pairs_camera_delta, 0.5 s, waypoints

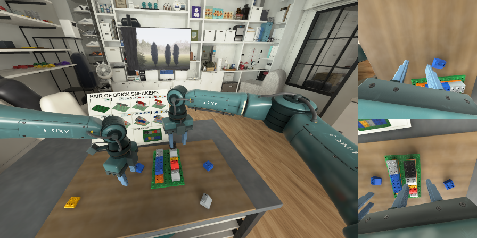R -5 102 507, -1 86 51, 95 -15 27, 44. L -183 208 440, 0 86 50, 21 -49 85, 44. Base. Camera 462, 0 -86 -50

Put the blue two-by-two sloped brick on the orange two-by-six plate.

R: position x=+122 y=+60 z=-2 rotation rx=-0.1 ry=-13.2 rz=-8.1 | L: position x=+11 y=-26 z=+54 rotation rx=+0.1 ry=+0.0 rz=+0.0 | base forward=+0 left=+0 turn_left=+0.0
